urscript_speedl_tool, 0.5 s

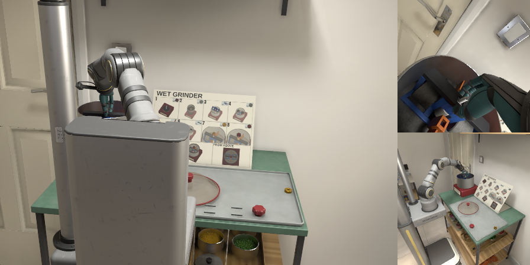R -325 490 1414, -1 100 1, 8 -1 100, 21, tips 13 23 104, 19 57 105, 5 57 105. Base. Camera 1506, 2 37 93, 100 -4 0

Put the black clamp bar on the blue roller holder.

speedl(in_tool([0.000, -0.001, -0.003, 0.00, 0.00, 0.00]), a=5)
rq_move(177)
set_thumb([-0.002, -0.037, 0.009])
set_index([0.003, 0.023, 0.006])
set_middle([0.000, 0.018, 0.005])
set_base([0.000, 0.000, 0.000])
